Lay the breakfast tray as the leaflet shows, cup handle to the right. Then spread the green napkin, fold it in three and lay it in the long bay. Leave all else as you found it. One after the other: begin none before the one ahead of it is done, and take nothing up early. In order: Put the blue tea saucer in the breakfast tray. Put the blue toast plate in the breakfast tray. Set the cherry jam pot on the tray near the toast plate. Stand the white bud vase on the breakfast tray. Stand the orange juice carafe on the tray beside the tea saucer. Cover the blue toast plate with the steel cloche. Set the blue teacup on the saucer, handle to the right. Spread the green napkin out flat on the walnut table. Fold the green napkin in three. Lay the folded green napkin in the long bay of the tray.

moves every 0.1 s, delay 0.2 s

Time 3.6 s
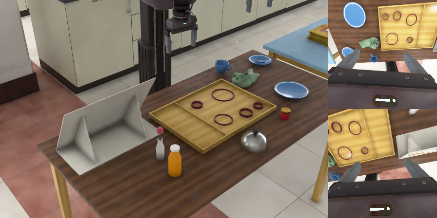C535 R517682606500600500414500449110e448592629 L605660658500600500414500449110e614578733

R500479501e503480499 L499480501e500480496
R500482502e504481498 L499483501e500481496
R499486501e504483498 L500486501e501483496
R499490501e503488498 L500489502e500488496
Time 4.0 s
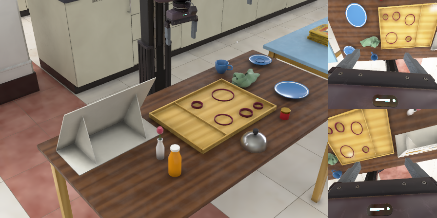C535 R517673606500600500414500449110e448584629 L605652658500600500414500449110e614569733

R500493501e503494499 L499493502e500494497
Re503498499 Le499498497
hold
R499499502
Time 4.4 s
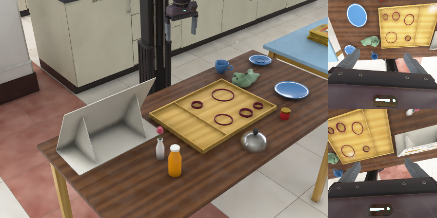C535 R517671606500600500414500449110e448580628 L605649658500600500414500449110e614566733

hold
hold
L495500503499503504460
L490501504499506508460
L483503507498511514460
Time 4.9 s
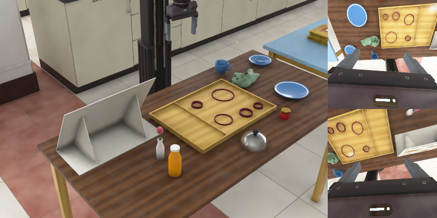C535 R517671606500600500414500449110e448580629 L605649658499600500414499450110e615566734

L476505509497515520500
L472506511496516524500
L472506512496515526460e522531510
L472508513495512528460e523536512
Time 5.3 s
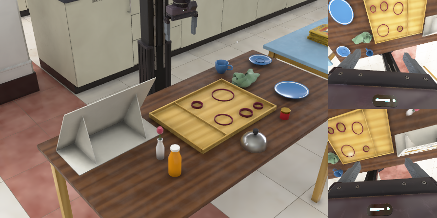C535 R517671606500600500414500449110e448580628 L596651661475597500409476466092e622573739

L473510514494509529460e520536516
L476510515493506530464e517537520
L479509515493503530500
L483508515493499530500
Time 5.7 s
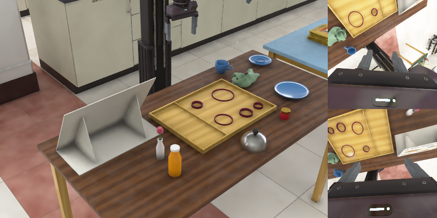C535 R517671606500600500414500449110e448580629 L585655667437578501423438485034e631589747

L487508514493496530500
L493510513493493529500
L498512512494489528500
L503515512495485527500
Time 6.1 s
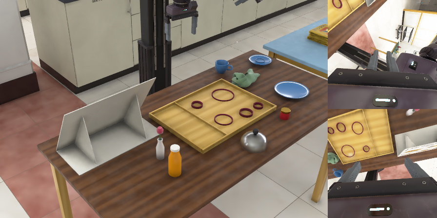C535 R517670607500600500414500449110e448580629 L578659673409542493459409491020e635607760

L508517512496483525500
L512519512497482521500
L514521512498482517500
L513519510499484513500
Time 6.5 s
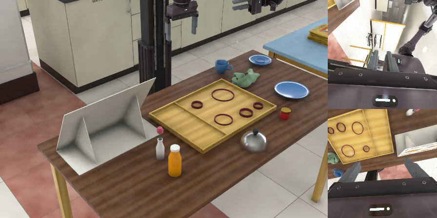C535 R517670607500600500414500449110e448580629 L581666678404503471499400492020e632620774

L509513507500489508500
L505509505500492505500
L504508504500493503500
L504508504501494503500
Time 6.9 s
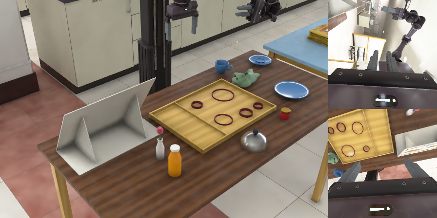C535 R517670607500600500414500449110e448580628 L587673682413488452517402494020e630623777

L505508504501494503500
L504508505500494504500
L504508505500494504500
L504508505501494503500e497509503
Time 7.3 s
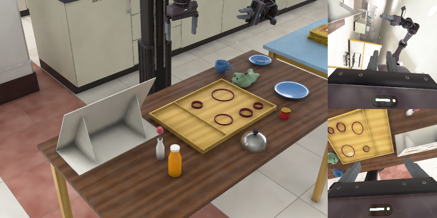C535 R517671607500600500414500449110e448580628 L590677683419484444523403495020e630625777

L505508505501494503500e494512507
L505510507501494503500e494511510
L505511507501493502500e493511509
L506511507502493502500e493509510
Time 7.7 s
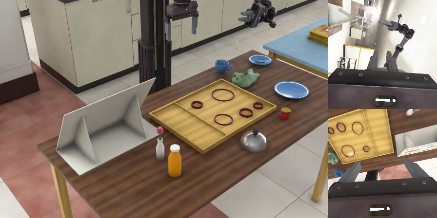C535 R517671607500600500414500449110e448580628 L593681685425481436528404496020e628629780

L506511507502493503500e492511510
L505511507502493503500e491511510
L505511507501493502500e491511510
L508515511502492502500e490511511
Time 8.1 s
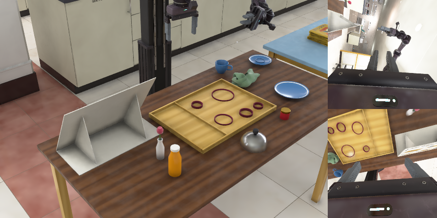C535 R517670607500600500414500449110e448580628 L596687688433480428532405496020e625633785

L513524517505487503500e485513516
L517531522506484503500e480514521
L519537527508482503500e476516522
L521540530509480502500e474515522
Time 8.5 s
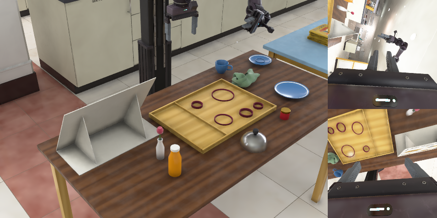C535 R517671606500600500414500449110e448580628 L601695693446482418536407497020e619638792

L520540534510480501500
L518539536510481499500
L516538538511483498500
L515538540512484498500
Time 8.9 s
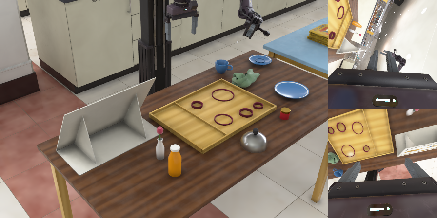C535 R517670607500600500414500449110e448580628 L611713707473494404539408495020e609643801

L515537541513484497500
L514537542513485496500
L513536543513486496500
L512534544514486495500
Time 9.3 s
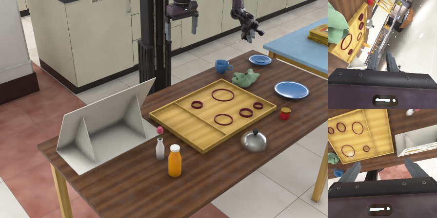C535 R517670607500600500414500449110e449580628 L619730724497513401537408487020e602645806

L510532546515488494500
L509532548515490494500
L508532549516490494500
L508531549516490494500
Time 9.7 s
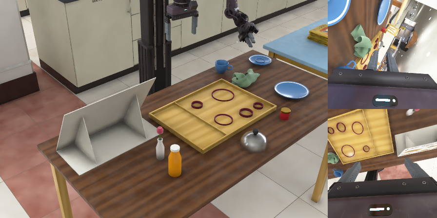C535 R517670607500600500414500449110e449580628 L625745744517532407532409474020e595646809

L508529547515490494500
L508527544514491494500e490509499
L505520534511493495500
L503513523508496497500
